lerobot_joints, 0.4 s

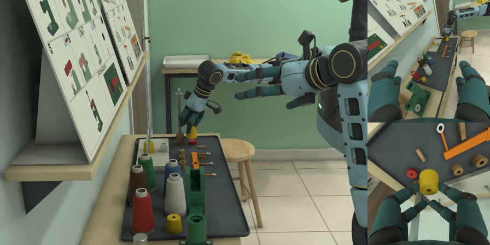R joints 22 71 -22 116 55 -86 -32, 484 -395 93, 36 -17 -92, 45 89 1, 29, tips 18 -22 131, 19 23 131, -19 9 127, -19 -11 127. L joints 24 45 39 138 -68 99 -109, 333 228 383, 48 -76 -43, -87 -39 -29, 112, tips 19 66 131, 19 -66 131, -19 -66 131, -19 66 131. Torso joints 630. Base. Camera 518 1091 621, -1 -94 -33, -100 2 -2
{"right_j1.pos": 22.5, "right_j2.pos": 71.3, "right_j3.pos": -22.4, "right_j4.pos": 115.9, "right_j5.pos": 54.9, "right_j6.pos": -85.5, "right_j7.pos": -31.6, "right_grip.pos": 26, "right_thumb_x.pos": 18.5, "right_thumb_y.pos": -21.8, "right_thumb_z.pos": 130.8, "right_index_x.pos": 18.6, "right_index_y.pos": 23.2, "right_index_z.pos": 130.8, "right_middle_x.pos": -18.6, "right_middle_y.pos": 9.1, "right_middle_z.pos": 127.4, "right_ring_x.pos": -18.6, "right_ring_y.pos": -10.6, "right_ring_z.pos": 127.1, "left_j1.pos": 23.5, "left_j2.pos": 45.1, "left_j3.pos": 39.2, "left_j4.pos": 137.8, "left_j5.pos": -67.6, "left_j6.pos": 99.4, "left_j7.pos": -109.2, "left_grip.pos": 100, "left_thumb_x.pos": 18.6, "left_thumb_y.pos": 66.0, "left_thumb_z.pos": 131.1, "left_index_x.pos": 18.6, "left_index_y.pos": -66.2, "left_index_z.pos": 131.0, "left_middle_x.pos": -18.6, "left_middle_y.pos": -66.2, "left_middle_z.pos": 131.0, "left_ring_x.pos": -18.6, "left_ring_y.pos": 66.0, "left_ring_z.pos": 131.1, "t1.pos": 630.2, "forward.pos": 0.0, "left.pos": 0.0, "turn_left.pos": 0.0}

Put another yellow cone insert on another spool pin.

{"right_j1.pos": 46.7, "right_j2.pos": 52.4, "right_j3.pos": -30.6, "right_j4.pos": 94.8, "right_j5.pos": 48.1, "right_j6.pos": -94.9, "right_j7.pos": -47.3, "right_grip.pos": 13, "right_thumb_x.pos": 18.5, "right_thumb_y.pos": -13.5, "right_thumb_z.pos": 128.7, "right_index_x.pos": 18.6, "right_index_y.pos": 10.0, "right_index_z.pos": 126.9, "right_middle_x.pos": -18.6, "right_middle_y.pos": 9.6, "right_middle_z.pos": 127.3, "right_ring_x.pos": -18.6, "right_ring_y.pos": -11.0, "right_ring_z.pos": 127.1, "left_j1.pos": 23.4, "left_j2.pos": 45.0, "left_j3.pos": 39.4, "left_j4.pos": 137.9, "left_j5.pos": -67.6, "left_j6.pos": 99.5, "left_j7.pos": -109.2, "left_grip.pos": 100, "left_thumb_x.pos": 18.6, "left_thumb_y.pos": 66.1, "left_thumb_z.pos": 131.0, "left_index_x.pos": 18.6, "left_index_y.pos": -66.2, "left_index_z.pos": 131.0, "left_middle_x.pos": -18.6, "left_middle_y.pos": -66.2, "left_middle_z.pos": 131.0, "left_ring_x.pos": -18.6, "left_ring_y.pos": 66.2, "left_ring_z.pos": 131.0, "t1.pos": 630.6, "forward.pos": -0.2, "left.pos": 0.1, "turn_left.pos": 0.0}
